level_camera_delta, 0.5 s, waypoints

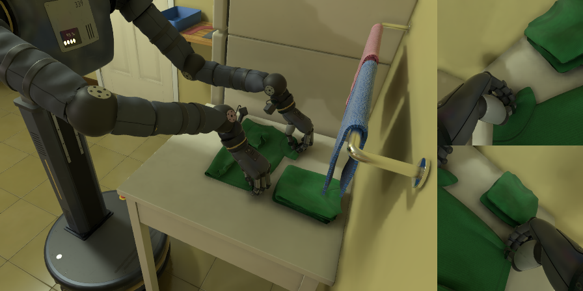R 120 609 610, -2 100 1, 90 2 -44, 1, tips 17 44 120, 21 59 123, 4 60 123, -12 59 122, -28 61 109. L 276 608 784, 0 100 0, -91 1 42, 0, tips 16 -44 120, 21 -58 123, 4 -60 124, -12 -59 122, -28 -61 109. Base. Camera 1422, 2 61 79, 100 -4 0

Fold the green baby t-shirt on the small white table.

R497503501500500500499t500505499i500494499m500498500r500498500l500498500 L496505502501500501501t500495499i499506499m500502500r500502500l500502500 B500500500
